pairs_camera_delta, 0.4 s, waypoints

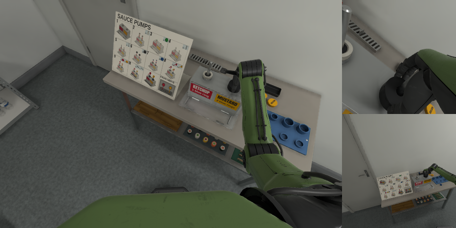R 299 -140 767, 2 48 88, 41 -80 43, 52, tips 13 13 124, 25 79 126, 7 82 125, -10 42 57. Base. Camera 757, 0 -50 -87

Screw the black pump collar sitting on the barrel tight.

position x=+2 y=+1 z=+1 rotation rx=-0.1 ry=-0.3 rz=+15.1 grip=-15 thumb thumb_x=+8 thumb_y=+46 thumb_z=-16 index index_x=-4 index_y=-24 index_z=-5 middle middle_x=-2 middle_y=-24 middle_z=-6 ring ring_x=+0 ring_y=+1 ring_z=-1 | base forward=+0 left=+0 turn_left=+0.0
